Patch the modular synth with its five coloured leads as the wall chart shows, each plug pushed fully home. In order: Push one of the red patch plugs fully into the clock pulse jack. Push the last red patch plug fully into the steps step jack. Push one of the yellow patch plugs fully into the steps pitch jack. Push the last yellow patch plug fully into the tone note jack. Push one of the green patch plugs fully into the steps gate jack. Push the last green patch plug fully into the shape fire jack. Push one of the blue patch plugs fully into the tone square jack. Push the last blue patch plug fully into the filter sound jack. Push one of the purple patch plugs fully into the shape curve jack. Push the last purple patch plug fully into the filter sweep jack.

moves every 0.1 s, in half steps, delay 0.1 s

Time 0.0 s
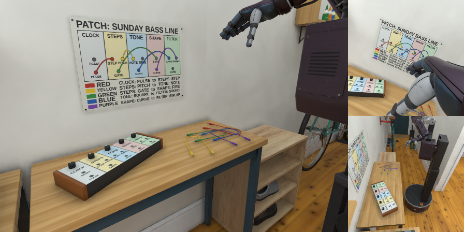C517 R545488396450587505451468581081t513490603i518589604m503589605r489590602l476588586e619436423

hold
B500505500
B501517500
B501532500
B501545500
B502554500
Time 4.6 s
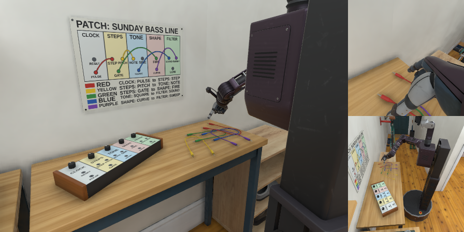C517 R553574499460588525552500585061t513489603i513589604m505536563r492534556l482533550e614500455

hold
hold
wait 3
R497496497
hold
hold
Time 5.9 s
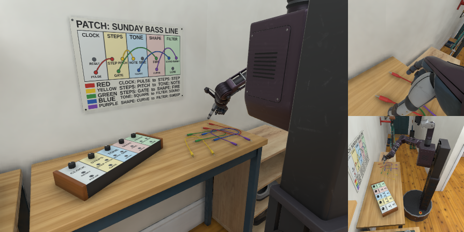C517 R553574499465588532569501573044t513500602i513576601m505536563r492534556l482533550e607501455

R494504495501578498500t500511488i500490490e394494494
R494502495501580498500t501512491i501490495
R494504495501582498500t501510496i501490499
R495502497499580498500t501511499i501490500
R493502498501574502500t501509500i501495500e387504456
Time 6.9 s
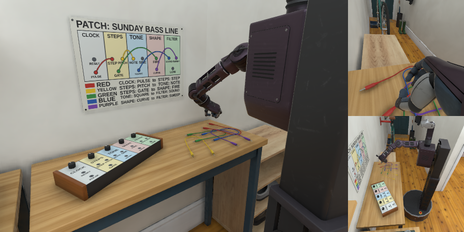C517 R553576499504588547599501490010t514523590i515554590m505536562r492534555l482533550e571501446

Rt500501500i500501501m500500501r500500501l500499500
R501500498500496500500
R503504497500488500500i499505502l500500501
R503506497500474500500t500498501e525488513
R503510497501458498500e541488519
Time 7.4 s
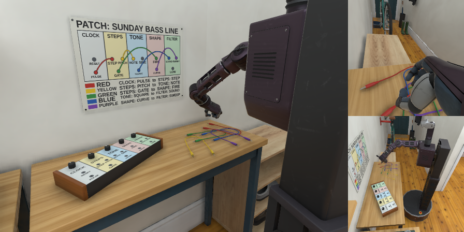C517 R553577499500588547600501499010t514524590i515556592m505536562r492534556l482533550e573499448

R503512497500446500500t500499500e555486523
R503514497500440500500e561492524
R503516495500440500500e571502523
R503516497500440500500
R504516499500440500500e581518520
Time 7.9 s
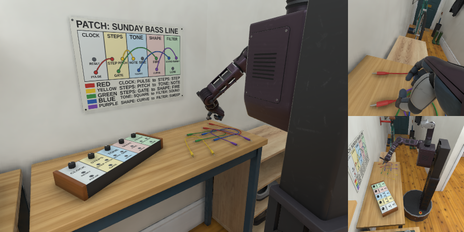C517 R553580498478588541588500547011t514523590i515556592m505536563r492534556l482533550e588498453

R503516497500440500500
R506512498502446499500
R503508497502454499500
R499508498500466500500
R499504498500478500500
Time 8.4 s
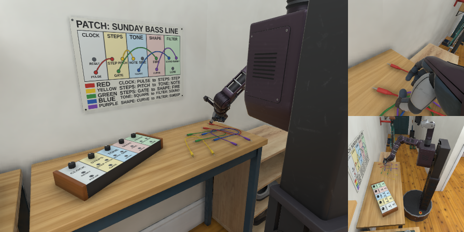C517 R553584498463588528560500580011t514523590i515556592m505536563r492534556l482533550e602499455

R500502500500488500500
hold
hold
hold
R490506503499500498500e496514501
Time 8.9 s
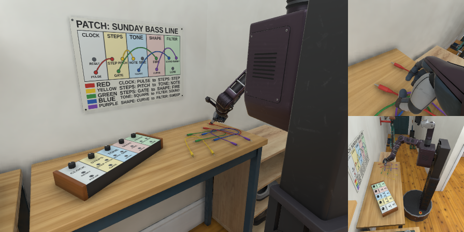C517 R553584498461588526555500583011t514523590i515556592m505536563r492534556l482533550e603499455

R480514510496502495500
R467528516495502491500e476550497
R462536520495502491500e479568494
R474540516496504493500e483568491
R482534510496502495500e485554490
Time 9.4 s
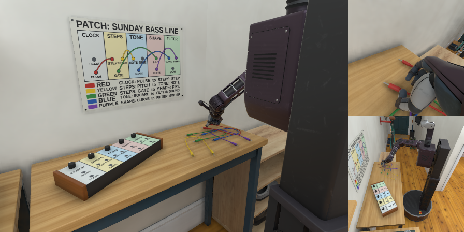C517 R547591502467591523556500583011t514523590i515556592m505536563r492534556l482533550e599508454

R488524503e491538492
R494516500e496528495
hold
R499502498
hold
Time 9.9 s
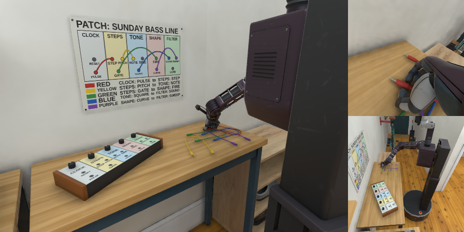C517 R545596503468592522557500582011t514523590i515556591m505536563r492534556l482533550e597517453

hold
hold
Rt500505500i500495500
hold
hold
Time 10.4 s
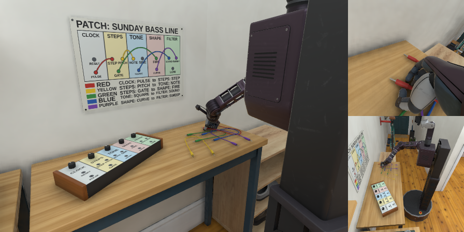C517 R546596503468592522557500582006t515526590i515552592m505536563r492534556l482533550e597517453

Ri501495500
Ri501495500
Rt500501500i501495500
Rt500498500i500499500
Rt500502499i500497498m500500499r500500499l500500499
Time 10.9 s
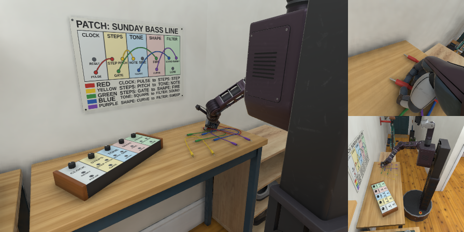C517 R546596503468592522557500582002t515527590i516547592m505536563r492534556l482533550e597517453

R498500499t501507496i501493495m500500497r500500497l500500498
Rt501510495i502491494l501500498
Rt500507497i501494497m500500497l501500498
Rt500505499i500496499m500500497r500500498l501501498
Rt501504499r500500498
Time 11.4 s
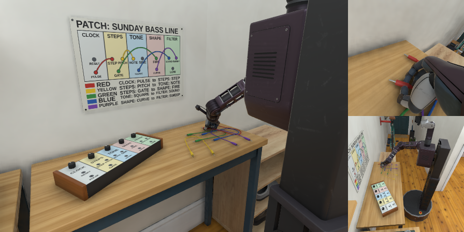C517 R545596503468592522557500582000t514529589i516546591m506536559r492533553l483533548e597517452

R499496498m500500497r500500498l500500498
R499490498r500500498l500500498
R499478498m500500497r500500498
R499466498
R499452498r500501498l500501498
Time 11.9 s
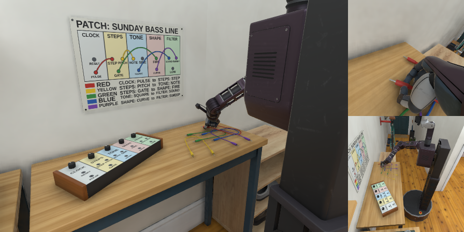C517 R545592503468592522557500582001t515528590i516546591m506537554r492533550l482534545e598514453

R499440498m500501499
R498442499
R499456498
R499474496r500501499
hold
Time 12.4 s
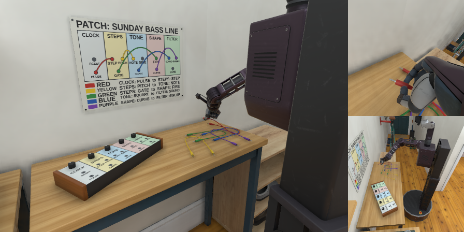C517 R546580503468592522557500582001t515528590i516546591m506537553r492535548l482535543e601507455

hold
hold
hold
hold
hold
hold
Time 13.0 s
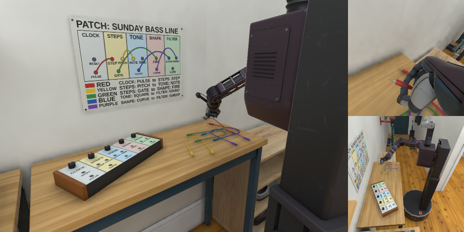C517 R546580503468592522557500582001t515528590i516546591m506537553r492535547l482535543e601506455

hold
R502488493497504503500
R508476485491506505500
R517456472484512509500
R523440460479516513500
R527426450475520516500i501495497m500500499r499501500
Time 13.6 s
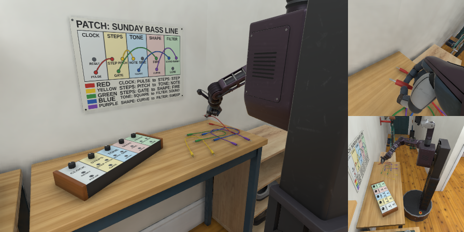C517 R548574499465592517562509578001t515528590i516546591m506537553r492535547l482535543e608501455

R525424445473520514500t500506498i501494497e548432494
R520422440472520512500t500507497i501493496e530414489
R515422437472520510500t501508497i502492496e525412484
R512422436471520509500t502509496i502491495r500500499e519416480
R508422435473518506500t502510495i502491494e513414475
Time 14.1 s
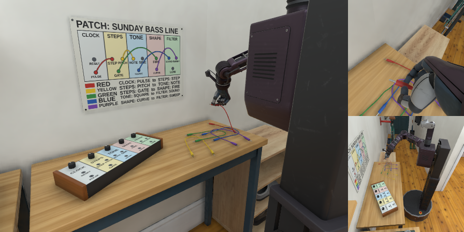C517 R553557486456590505571531564000t514529590i516546591m506537552r491536547l482535543e615486453

R502422430474516504500i500491494e505420474
R497424428473516502500t502511495i501490494l500501500e497420470
R490426426473516500500e488422466
R486428425474516497500e481426464
R482428424476518497500e478430461
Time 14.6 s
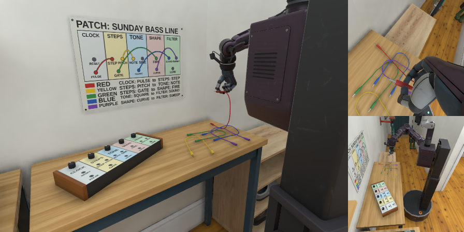C517 R553538469452588492577546544000t514529590i516545591m506537552r491536547l482535543e616465446

R475432424477520499500e480444466
R468438422480522502500e483464478
R460444422482526501500
R449454426487530500500
R439464428489534499500
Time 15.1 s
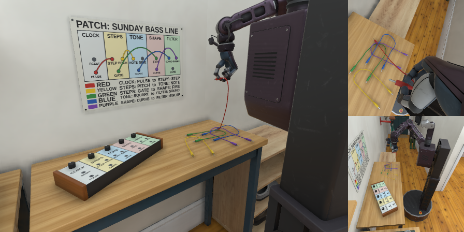C517 R546521448450585486584552517000t514529590i516546591m506537552r491536547l482535543e609451437

R434484432487538498500
R433502436484540496500
R438518445480540496500
R441528449474538497500e438520504
R446536453470538498500e448528509
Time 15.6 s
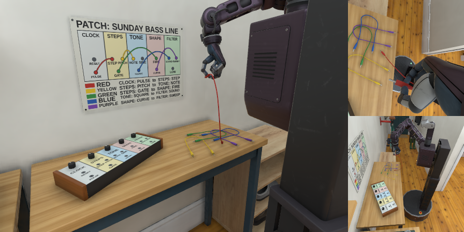C517 R530520432449586492585549481000t514529590i516546591m506537552r491536547l482535543e592451436

R450540457469538501500
R455544459468536503500
R458544463469534507500
R466540470475528507500
R474532476479524508500
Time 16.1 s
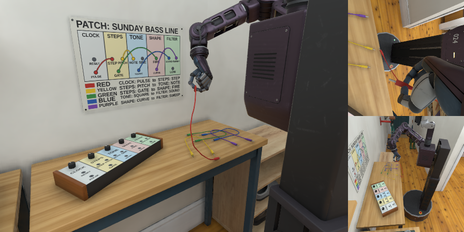C517 R517530422444582486572540444000t514529590i516546591m506537552r491536547l482535543e584461441

R482522482485516506500
R490514488491510505500t503510496i502492496
R496506493t502506497i501495498
R499502496t502505498
hold
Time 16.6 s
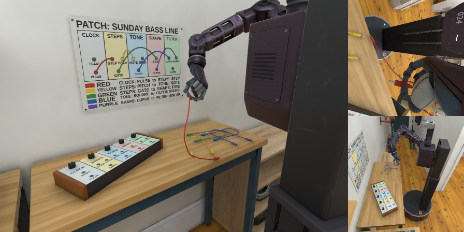C517 R514535419439578485564537433000t514529590i519546592m506537552r491536547l482535543e584464443

hold
hold
hold
hold
hold
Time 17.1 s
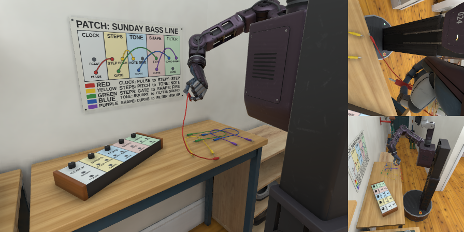C517 R514535419439578485564537433000t515529590i516546592m506537552r491536547l482535543e584464443

R494498502498506499500
R487496506493512496500
R474494510485522492500
R462492513481530491500
R455490516477538492500
R453492516475540493500
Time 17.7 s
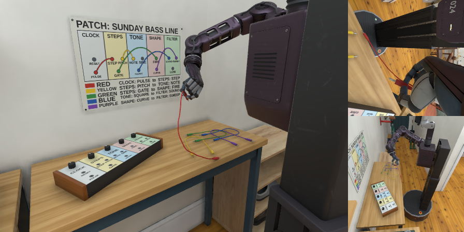C517 R510534421441579486556528422000t515529590i516546592m506537552r491536547l482535543e582467443

R452496514475540495500
R451500512479542498500t502506497i501494496
R451506510480544502500t501505498i500495497e495534512
R450514507483544505500t501506497i500494496e498538513
R451524502488542508500t501508497i501493496e498546515
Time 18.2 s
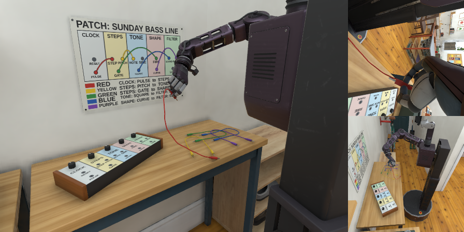C517 R497533425440579492524508403000t516529590i516546592m506537552r491536547l482535543e578475445

R452530500490538509500t501509496i502492495e498548513
R458532498494532508500t501510496i502491495e495546510
R466530498498524507500t501510495i501489494e493538506
R478522496500516506500t501511495i500489493e497528505
R486514496t502509495i499490494e499518502
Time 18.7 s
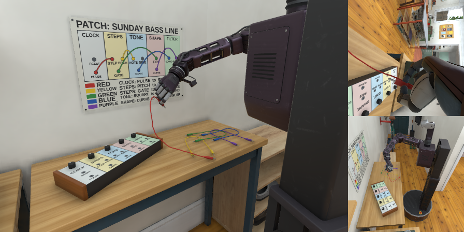C517 R485541427434575505492500400000t515529590i519546592m506537552r491536547l482535543e576487448

R494506495501504502500t502506497i499493496e501510502
R497502497t502505498i500495497
Ri500495497
hold
hold
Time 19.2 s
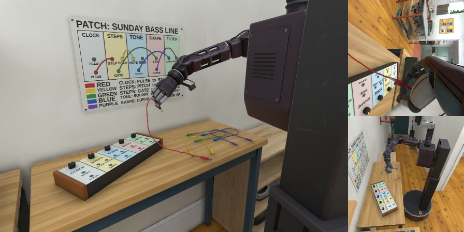C517 R484542427434574507489500401000t516529590i516546592m506537552r491536547l482535543e576488448

hold
hold
hold
hold
hold
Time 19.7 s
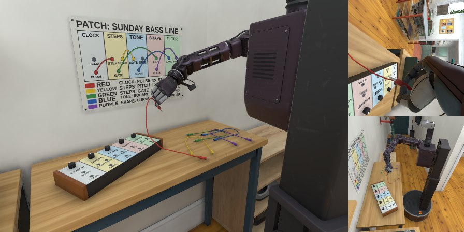C517 R484542426434574507489500401000t516529590i516546592m506537552r491536547l482535543e576488448

hold
B496504500
B488512500
B479523500
B470532500
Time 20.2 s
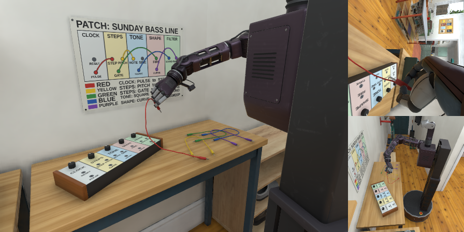C517 R481542422433574507489500401000t516529590i516546592m506537552r491536547l482535543e573488442

B463539500
B459543500
B457546500
B458545500
B461541500
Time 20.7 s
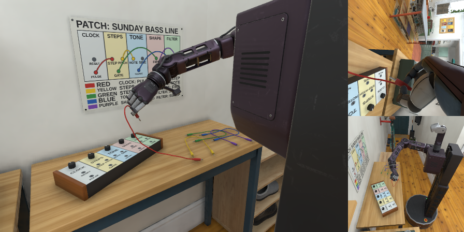C517 R466542397434574507489500401000t516529590i516546592m506537552r491536547l482535543e560488421

B467535500
B474527500
B483518500
hold
hold
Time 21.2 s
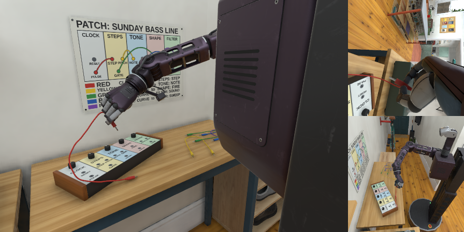C517 R455542378434574508489501401000t516529590i516546592m506537552r491536547l482535543e548488401

Rt500505497
hold
hold
hold
hold
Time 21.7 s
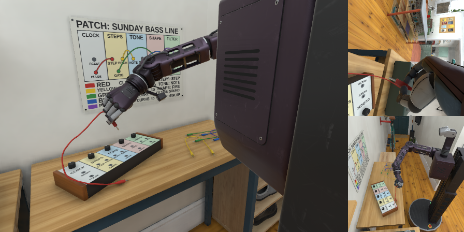C517 R455542380434574507489500401001t516528590i516546592m506537552r491536547l482535543e548488401

hold
R498510494502502506500
R497522488502506514500
R495530483504512526500
R495536476504516536500
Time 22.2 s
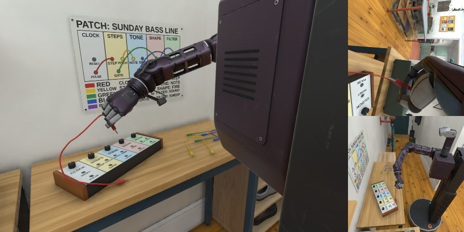C517 R455546378427568511485500401001t515529590i516546592m506537552r491536547l482535543e550492403

R495558470508516539500t500506498i501494497
R490578467508516539500t500507497i501493496
R458574483507514531500t500508497i501492496
R423558502506510521500t500507497i501493496
R417546514503506512500t501508497i502492496
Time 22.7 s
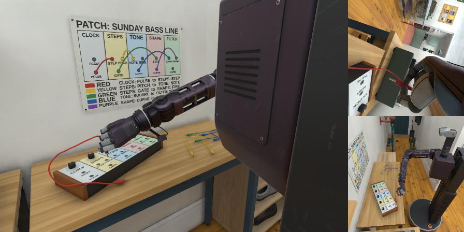C517 R446561375413543524473500404000t515529590i516546592m506537552r491536547l482535543e549517401

R431542514502502506500t501509496i502491495
R461534509t502510495i502490494
R484526503t502511494i500489493
R498516501t502510495i500491494
Rt501506498i501494497
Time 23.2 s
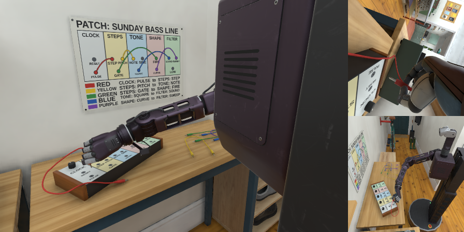C517 R436569377412541525472500404000t515529590i516545592m506537552r491536547l482535543e543529394

Rt501505498i501495497
hold
hold
Ri501495497
hold
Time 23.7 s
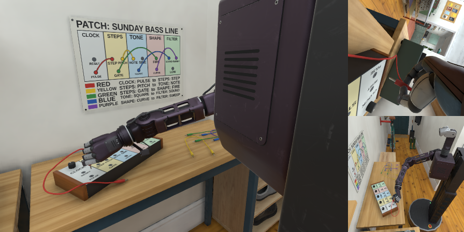C517 R436569377412541525472500404000t515528590i516546592m506537552r491536547l482535543e543529394

R498500499501500502500
R496504499
R492510500499500504500
R490516501498500507500
R490520501496500507500
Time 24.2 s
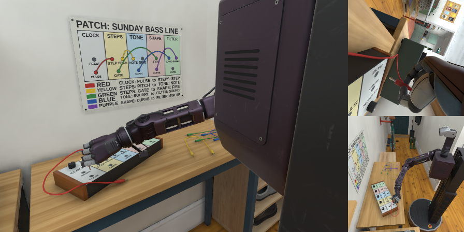C517 R435571377411539525472498404000t515528590i516546592m506537552r491536547l482535543e543534391

R492516502
R496510501499502502500
hold
hold
hold
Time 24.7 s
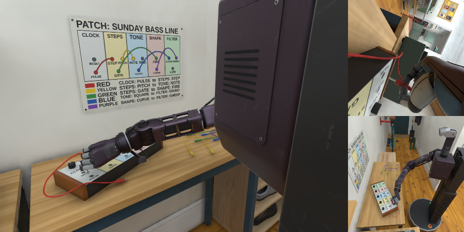C517 R434573378410537525471496404000t515528590i516546592m506537552r491536547l482535543e543538388

R498502501
R498504501
R498508499
R499508498
R499508498
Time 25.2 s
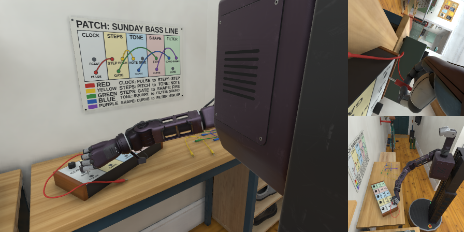C517 R434575378411537525471496404000t515528590i516546592m506537552r491536547l482535543e542539387

R499508498
R499510498
R501508498
R506506498
R510506499t500506497i501494496
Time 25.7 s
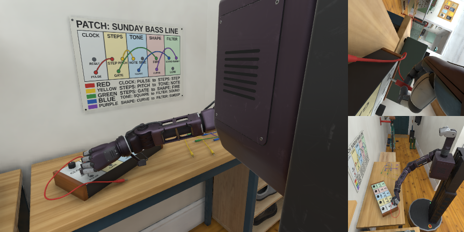C517 R434576378410537525471496404000t514529590i516546592m506537552r491536547l482535543e542540387

R508504500t501507497i502492496
Rt502508496i502491495
Rt502509496i502490494
R501504502t502510495i500489492
Rt502511495
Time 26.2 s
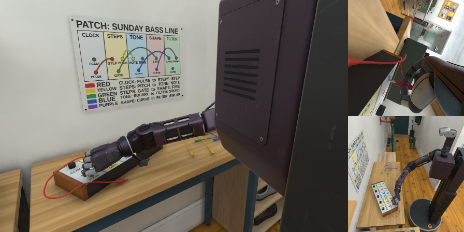C517 R435576378410537525471496404000t514529590i516546592m506537552r491536547l482535543e543541387

Ri502489493
hold
hold
hold
hold
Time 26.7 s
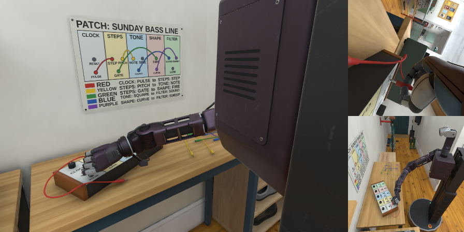C517 R435576378410537525471496404000t514529590i516546592m506537552r491536547l482535543e543541387

R502502501
R504502501
R507502502
R507502502
R505504503
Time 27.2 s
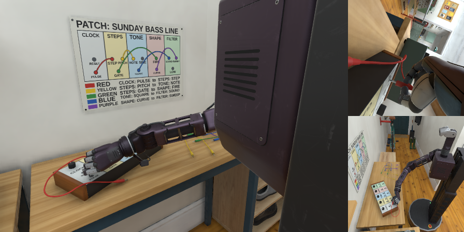C517 R436576378410537525471496404000t514529590i516546592m506537552r491536547l482535543e544541388

hold
R502504499
R500504500
R498504499
R496504499
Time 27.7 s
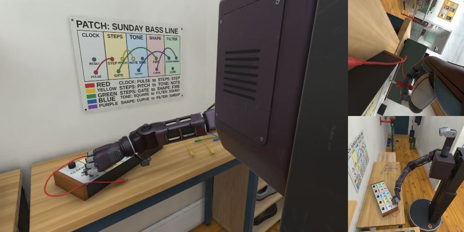C517 R436576378410537525471496404000t513529590i516546592m506537552r491536547l482535543e544541388

hold
Rt504511495
hold
hold
hold
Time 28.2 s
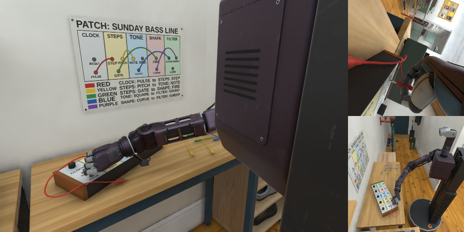C517 R436576378410537525471496404000t514529590i516546592m506537552r491536547l482535543e544541387

hold
hold
hold
R495502497
R491502497
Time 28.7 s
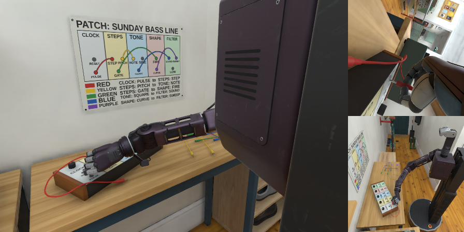C517 R435576378410537525471496404000t514529590i516546592m506537552r491536547l482535543e544541387

R491504497
R493504496
R493504496
hold
R497504497
